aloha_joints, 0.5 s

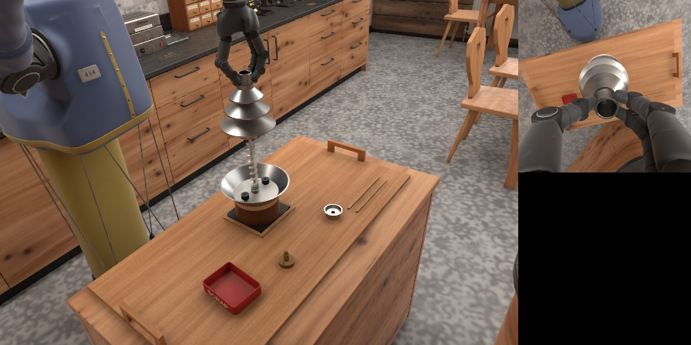R joints 135 15 -115 102 -69 39 111, 701 27 491, 1 0 -100, 44 90 1, 26, tips 0 -24 176, 15 24 178, -15 25 178. Torso joints 716. Base. Camera 1296 -820 863, -47 69 -55, 85 51 -8
[2.364, 0.267, -2.012, 1.787, -1.202, 0.687, 1.930, 0.17, 0.000, -0.024, 0.176, 0.015, 0.024, 0.178, -0.015, 0.025, 0.178, 0.716, 0.000, 0.000, 0.000]

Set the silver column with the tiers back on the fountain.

[2.350, 0.271, -2.012, 1.801, -1.192, 0.666, 1.945, 0.07, 0.000, -0.002, 0.166, 0.015, 0.005, 0.171, -0.015, 0.007, 0.172, 0.717, 0.000, 0.000, 0.000]
